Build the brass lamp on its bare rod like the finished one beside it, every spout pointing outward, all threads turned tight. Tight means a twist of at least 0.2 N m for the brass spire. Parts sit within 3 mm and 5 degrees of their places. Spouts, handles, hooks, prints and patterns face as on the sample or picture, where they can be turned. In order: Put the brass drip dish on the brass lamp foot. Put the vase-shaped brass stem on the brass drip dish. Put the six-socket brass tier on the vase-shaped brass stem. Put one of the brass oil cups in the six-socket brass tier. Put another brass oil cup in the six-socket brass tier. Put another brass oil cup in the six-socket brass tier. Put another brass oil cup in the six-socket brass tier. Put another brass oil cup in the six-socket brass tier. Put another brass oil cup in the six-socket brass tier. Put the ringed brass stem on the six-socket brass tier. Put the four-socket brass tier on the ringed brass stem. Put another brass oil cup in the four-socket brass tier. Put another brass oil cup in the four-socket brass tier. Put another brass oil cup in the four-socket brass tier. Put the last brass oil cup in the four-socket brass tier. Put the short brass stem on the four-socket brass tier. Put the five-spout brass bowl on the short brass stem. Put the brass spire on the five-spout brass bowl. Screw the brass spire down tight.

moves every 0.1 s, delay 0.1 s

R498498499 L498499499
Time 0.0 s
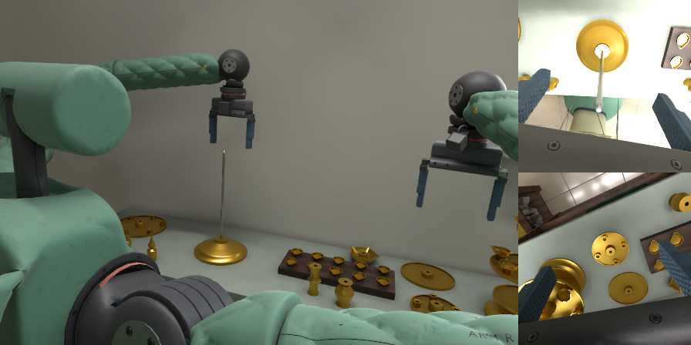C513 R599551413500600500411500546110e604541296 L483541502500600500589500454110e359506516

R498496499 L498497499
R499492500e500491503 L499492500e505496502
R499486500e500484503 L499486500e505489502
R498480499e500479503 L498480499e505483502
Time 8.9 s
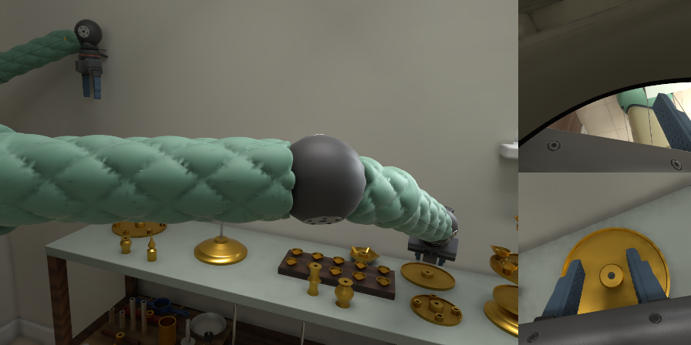C513 R627611478533571562588500453045e523526361 L350517574500600500567500426110e237514554

hold
hold
hold
hold
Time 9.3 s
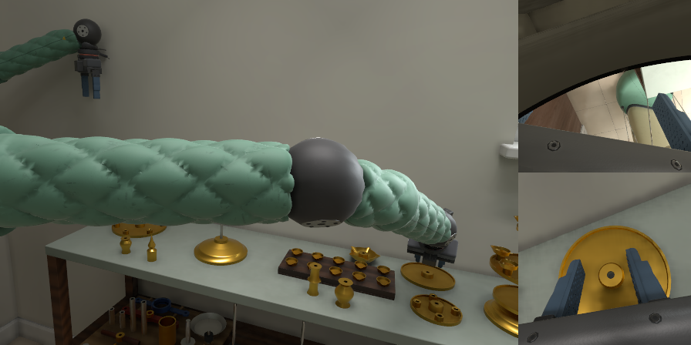C513 R627611479533571562588499453045e523526361 L350517574500600500567500426110e237514554

L500497498
R499497497 L500496496
R499497497
hold
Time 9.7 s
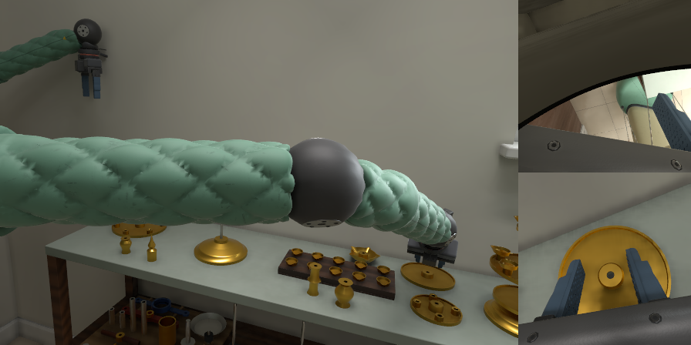C513 R627611478533571562588499453045e523525361 L350517573500600500567500426110e237514554

hold
L500498499
R499499498
R500504498
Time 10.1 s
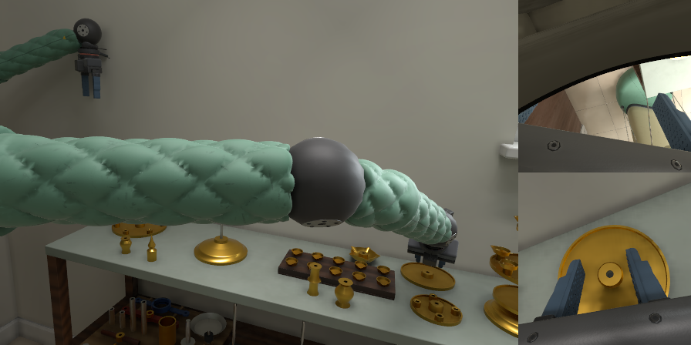C513 R627611478533571562588499453045e523526361 L350517573500600500567500426110e237514554

R500511498
R499515498
R499515498
R500509499501500500500
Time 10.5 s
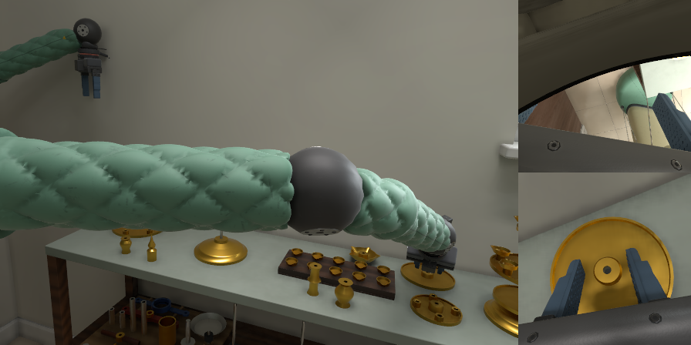C513 R627617478533571562589499453045e523530361 L350517573500600500567500426110e237514554

R499505499
hold
hold
R500498499500500500460
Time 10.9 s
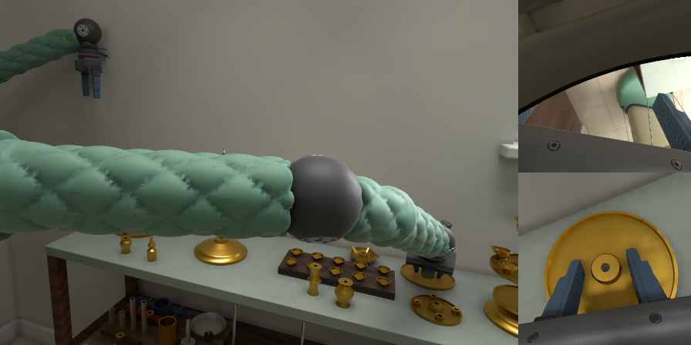C513 R627618478533571563589500454045e523531361 L350516573500600500567500426110e237514554

R500499499500500500460
R499499499500500500460
R499498498500500500469
hold
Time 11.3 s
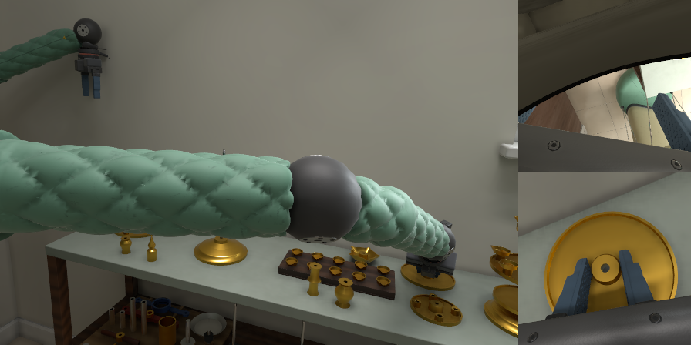C513 R627618478533571563589500454031e523531362 L350517573500600500567500426110e237514554

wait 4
R499495499
R499489499
R498477499
R494466498
R479459497500498500500
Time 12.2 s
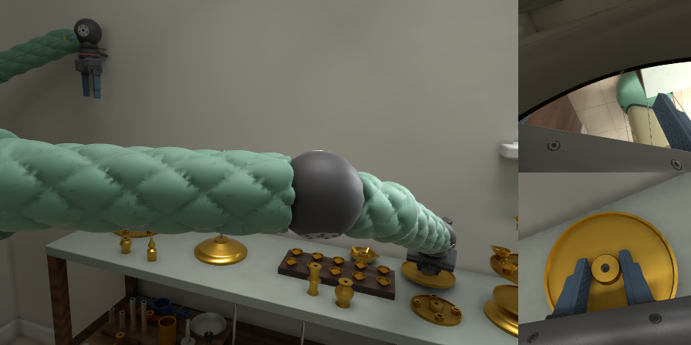C513 R627613478533571562588500453031e523526359 L351517573500600500567500426110e237514554

R465459497500495500500
R457462496501494500500e500478475
R455467496501493500500e500489472
R454468496500492500500e499492472
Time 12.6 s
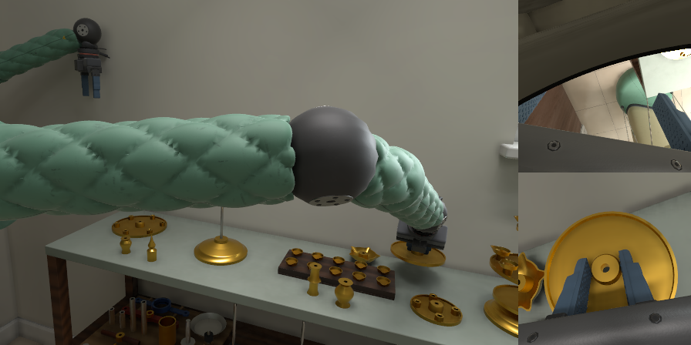C513 R612598477529571565591500459031e522512345 L350516573500600500567500426110e237514554

R454469497500492500500e499496475
R454469497500493500500e498494478
R453469497500493500500e497490481
R452467499501492500500e498495483
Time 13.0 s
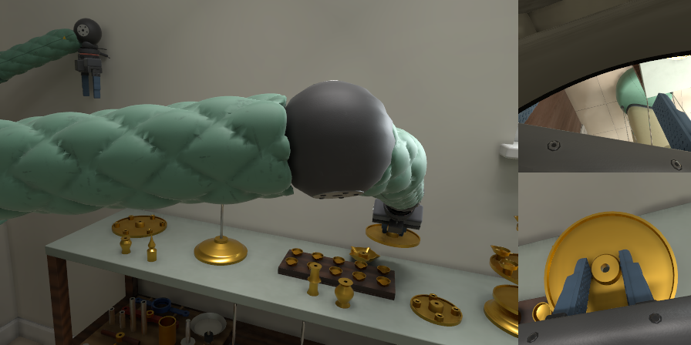C513 R593586476522571567595499469031e520505332 L350517573500600500567500426110e237514554

R453468500501492500500e498499484
R453467501500492500500e498498488
R455468503500493501500e497493492
R455465506501493501500e497489498
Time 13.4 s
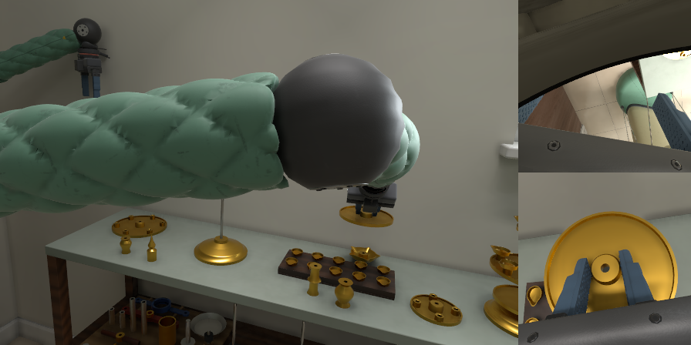C513 R573573477515571569598499480031e518501324 L350516573500600500567500426110e237514554

R456466508500494500500
R458464512
R459464514
R460465513
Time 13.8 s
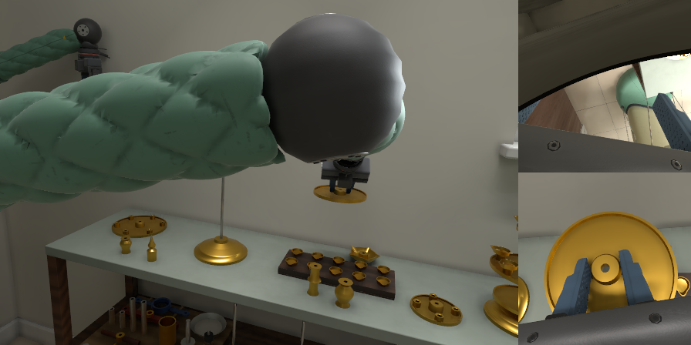C513 R555559482510571570599499486031e515492324 L350516573500600500567500426110e237514554

R459464512e499490510
R460465510
R459466508
R458464507501499500500
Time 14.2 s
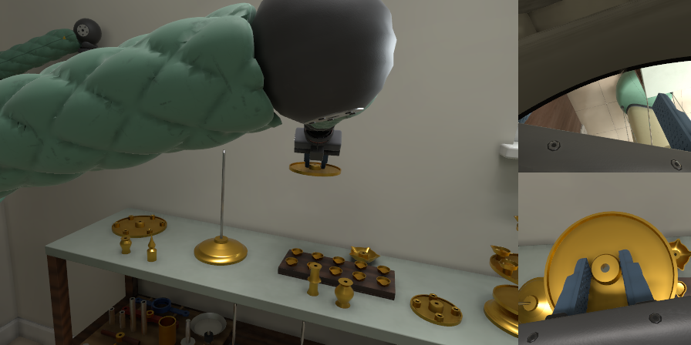C513 R538545488510571570599499486031e513485325 L350517573500600500567500426110e237514554

R458464506
R458466505e492478511
R458470504e492478511
R464483503e495485512
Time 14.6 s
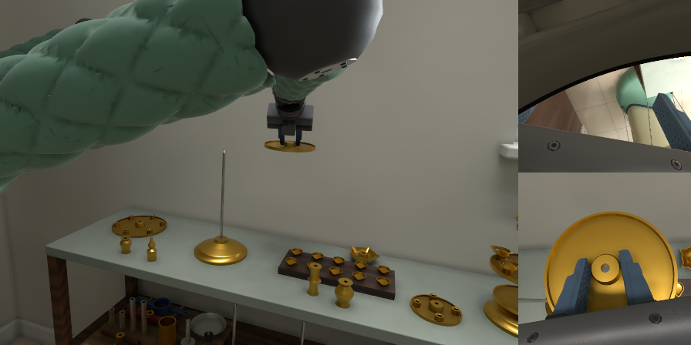C513 R520531491510571570599499486031e509475327 L350517573500600500567500426110e237514554

R473498502e498492512
R485508500e501499511
R495510498e503503509
R499507498e503503507
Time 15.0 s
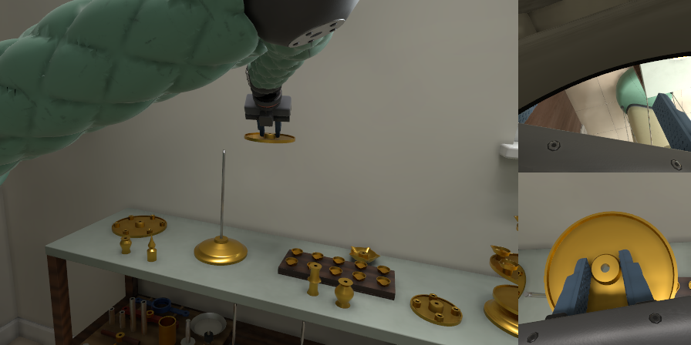C513 R510531493510571570599499487031e509473328 L350517573500600500567500426110e237514554

R500500498
hold
hold
hold
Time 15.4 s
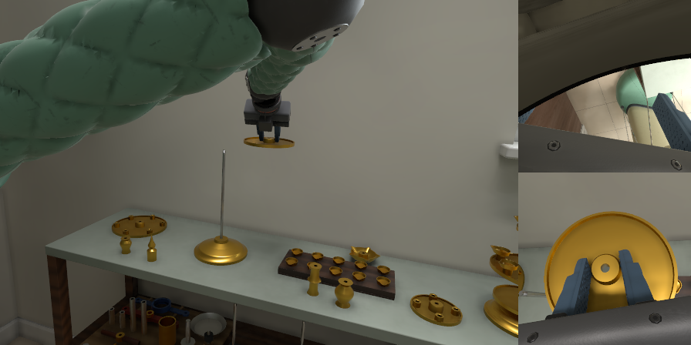C513 R510533493510571570599499487031e509473329 L350517573500600500567500426110e237514554

hold
R491497499
R479495500
R464493502
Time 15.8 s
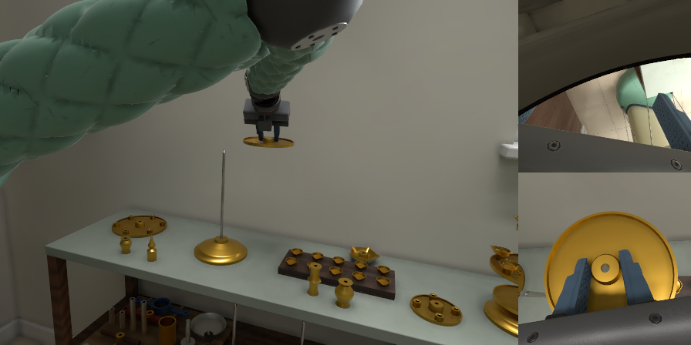C513 R508533493510571570599500487031e508472330 L350517573500600500567500426110e237514554

R454492503e493482518
R449492503e491479521
R452493503e492482522
R464505502e496491521
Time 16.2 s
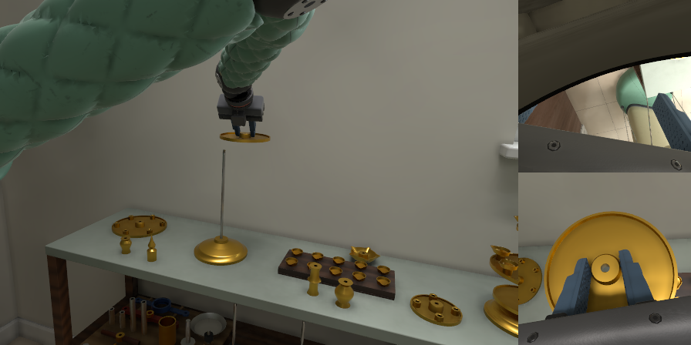C513 R488530496510571570599499486031e504463336 L350517573500600500567500426110e237514554

R475516501e500499520
R489519499e504506516
R497513498e504505511
R499505497
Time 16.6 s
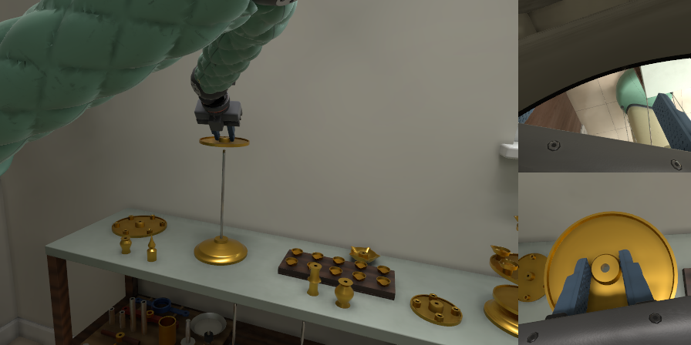C513 R480536497510571570599499487031e505463340 L350517573500600500567500426110e238514554

R499501497
hold
hold
hold
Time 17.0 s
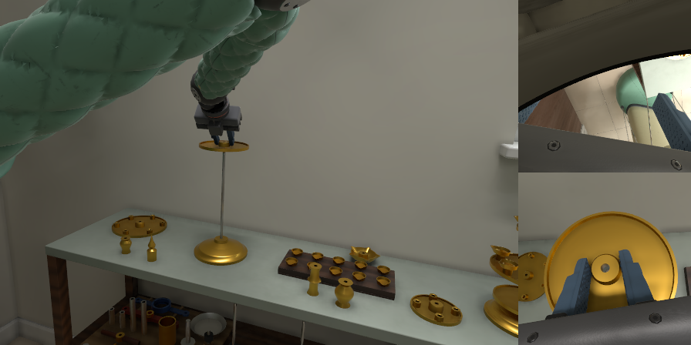C513 R479538497510571570599499487031e505463340 L350516573500600500567500426110e237514554

hold
hold
R501497498
hold
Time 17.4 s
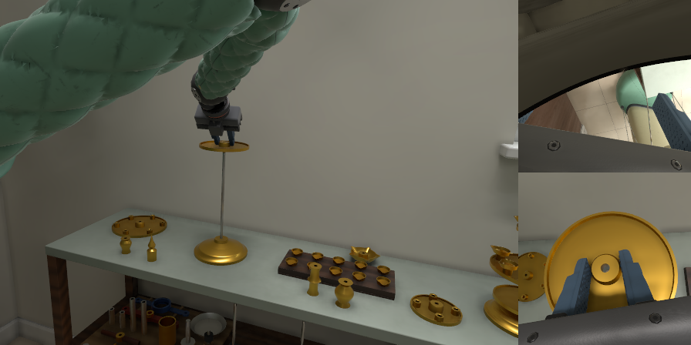C513 R480538497510571570599499487031e505464340 L350517573500600500567500426110e237514554

hold
R499498498
hold
R500499498
R499501498
R499503498
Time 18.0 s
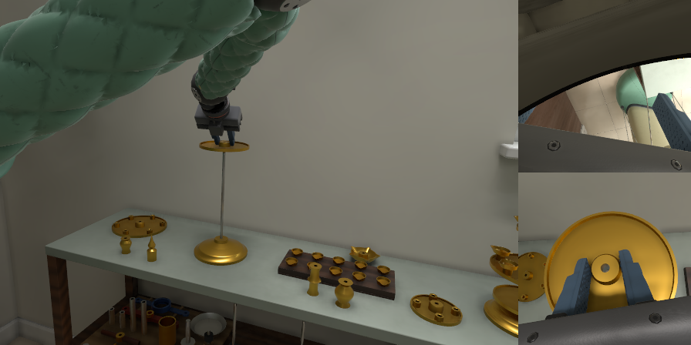C513 R480538497510571570599499487031e505464340 L350517573500600500567500426110e237514554

R499504498
R500503498
R500503498
R500503498
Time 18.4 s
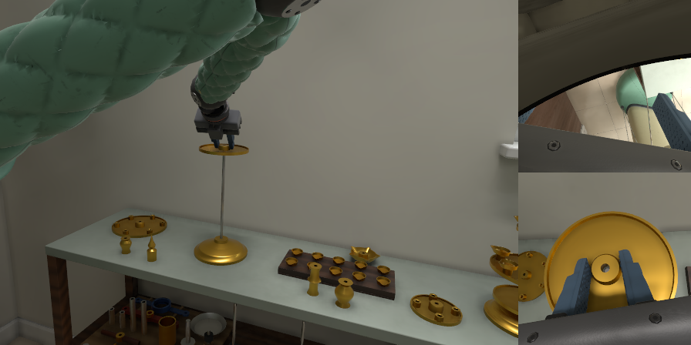C513 R479541497510571570599499487031e506465341 L350517573500600500567500426110e237514554

hold
hold
hold
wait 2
R499497498
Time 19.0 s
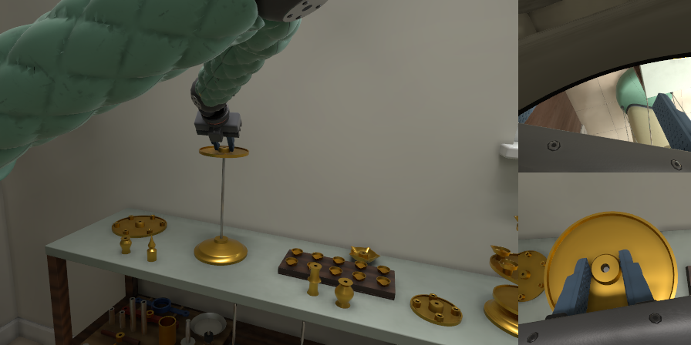C513 R479542497510571570599499487031e506466341 L350517573500600500567500426110e237514554

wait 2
R500499498
R500504498e501502508
R500511498e503505510
R499523498e507512513
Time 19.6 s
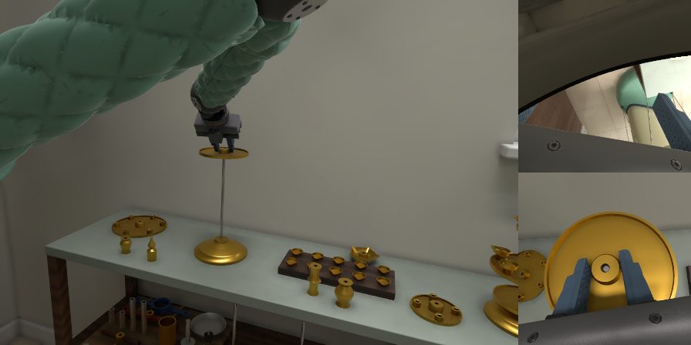C513 R479545497510571570599499487031e507466342 L350516573500600500567500426110e237514554

R499533498e511521515
R499538498e511524518
R499540498e513528516
R499539498e512528517
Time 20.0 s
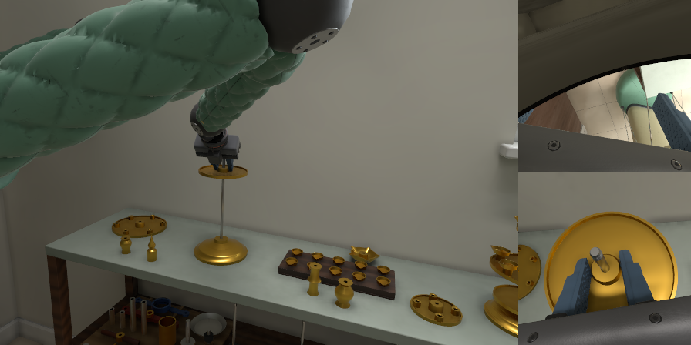C513 R479561497510571570599499487031e511475346 L350517573500600500567500426110e237514554

R500541498e513531516
R500540498e512532515
R499540498e511533515
R499540498e510533515
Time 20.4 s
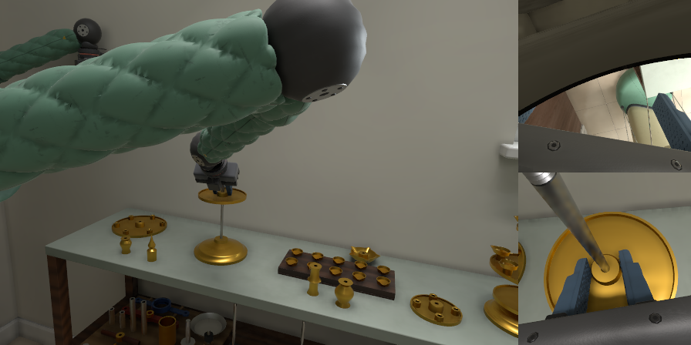C513 R479579497510571570599499487031e516488350 L350517573500600500567500426110e237514554

R499539498
R499539498e512547507
R499538498e510549507
R499535498e507540508
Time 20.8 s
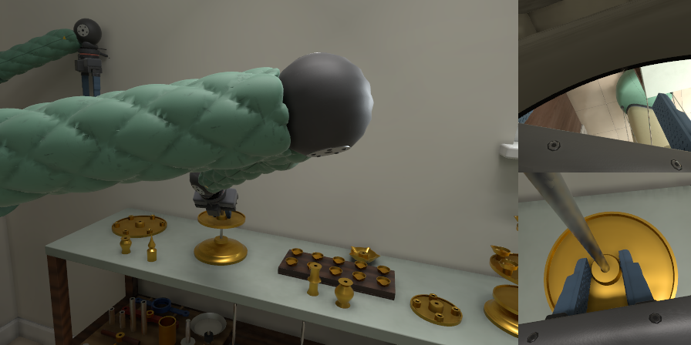C513 R479597497510571570599499487031e521506353 L350517573500600500567500426110e237514554

R499527498e504527508
R499517499e502517508
R500510499e501512506
R499504498e500506506
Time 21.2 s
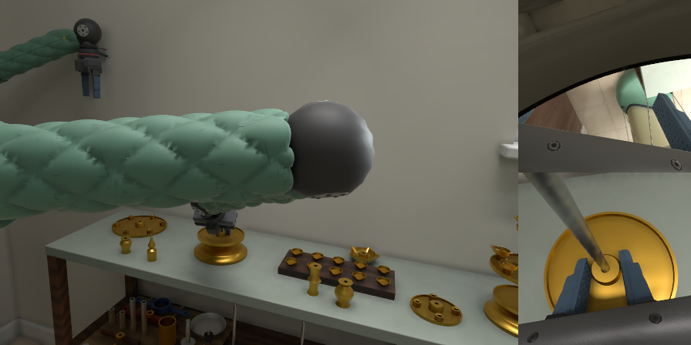C513 R479606497510571570599499487031e522515354 L350517573500600500567500426110e237514554

R499502498e500503505
hold
hold
hold
R500500499500500501513
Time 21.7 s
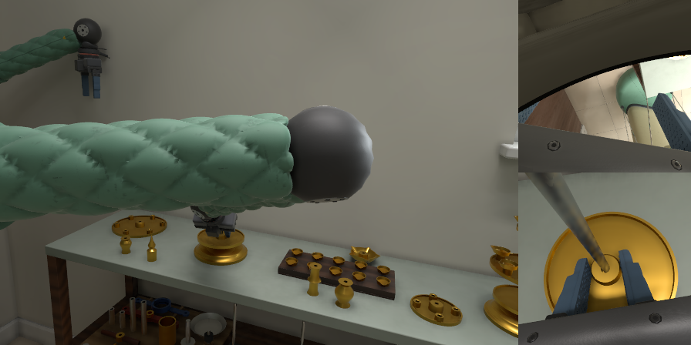C513 R479607497510571570599499487031e522515354 L350517573500600500567500426110e237514554

hold
hold
hold
R499497497
R498489489
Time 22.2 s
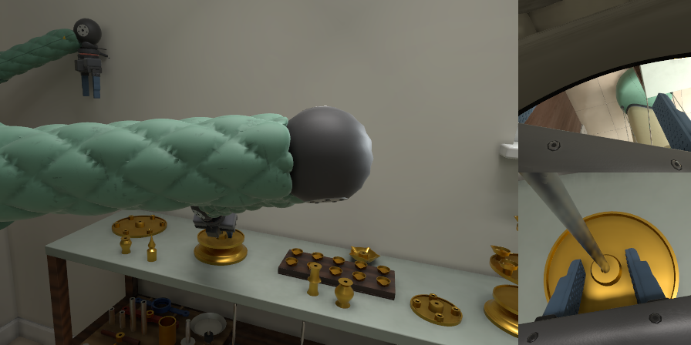C513 R479607497509571570599500487044e522516354 L350517573500600500567500426110e237514554

R498478479500500499520e499487483
R503464469e497475469
R507454465e494467460
R519449471e492470458
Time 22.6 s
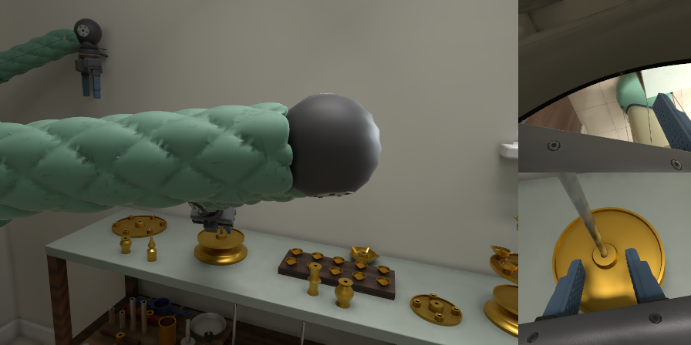C513 R479596487510571570599499486058e521506339 L350516573500600500567500426110e237514554

R532449478e491478457
R542452483e490480461
R546457483500498500500e492494459
R549472477500496500500
